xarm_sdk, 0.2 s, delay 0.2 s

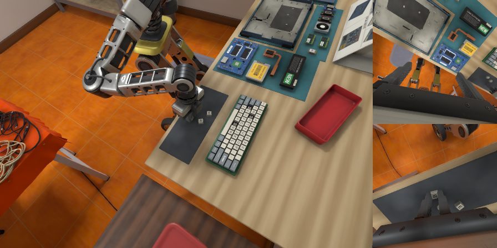R 237 -466 836, 0 0 -100, 44 90 0, 16. L 403 -13 1090, 0 0 -100, 0 -100 0, 110. Base. Camera 363 -791 1424, -20 43 -88, 97 23 -11
right.set_servo_cartesian([237.2, -466.4, 836.5, -179.9, -0.1, 154.2])
right.set_gripper_position(126)
left.set_servo_cartesian([403.1, -13.5, 1090.4, 180.0, 0.0, 0.0])
left.set_gripper_position(850)
base.move(0.0, 0.0, 0.0)

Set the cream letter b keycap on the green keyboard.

right.set_servo_cartesian([237.3, -466.5, 851.5, -179.9, -0.2, 154.2])
right.set_gripper_position(64)
left.set_servo_cartesian([403.3, -13.7, 1090.3, 180.0, 0.0, 0.0])
base.move(-0.1, 0.0, 0.0)
